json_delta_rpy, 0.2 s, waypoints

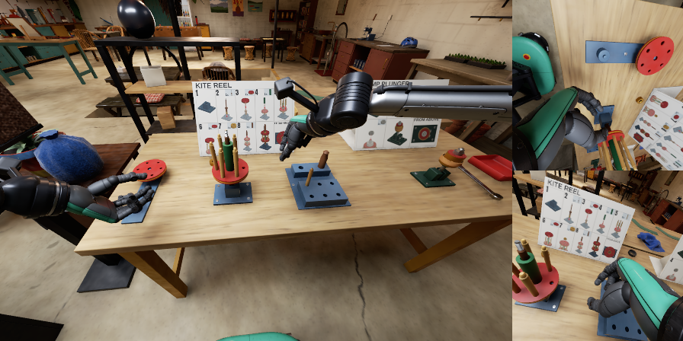R 536 -117 974, 7 33 -94, 98 -18 1, 15, tips 15 26 124, 16 68 126, 6 43 75, -10 40 66, -22 39 59. L 478 239 933, 67 -73 -13, 9 -10 99, 32, tips 15 -24 124, 24 -70 126, 6 -71 125, -10 -40 66, -22 -39 59. Base. Head -5 32. Camera 169 -8 1249, 73 -7 -68, -9 -100 2

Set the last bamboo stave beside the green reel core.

{"right": {"position": {"x": 7.0, "y": -55.7, "z": -19.4}, "rotation": {"roll": 0.1, "pitch": 0.5, "yaw": 3.0}, "thumb": {"thumb_x": 0.1, "thumb_y": -0.2, "thumb_z": 0.0}, "index": {"index_x": -0.1, "index_y": 0.0, "index_z": 0.0}, "middle": {"middle_x": -0.2, "middle_y": 0.1, "middle_z": -0.7}, "ring": {"ring_x": 0.0, "ring_y": 0.0, "ring_z": 0.1}, "little": {"little_x": 0.2, "little_y": 0.0, "little_z": 0.1}}, "left": {"position": {"x": 0.1, "y": -0.1, "z": -0.3}, "thumb": {"thumb_x": 0.2, "thumb_y": -0.4, "thumb_z": 0.0}, "index": {"index_x": 0.0, "index_y": 0.2, "index_z": 0.0}, "middle": {"middle_x": 0.0, "middle_y": 0.8, "middle_z": -0.1}, "ring": {"ring_x": -0.1, "ring_y": 0.7, "ring_z": -0.5}, "little": {"little_x": 0.2, "little_y": 0.1, "little_z": -0.2}}, "head": {"pan": 0.2, "tilt": -0.1}}
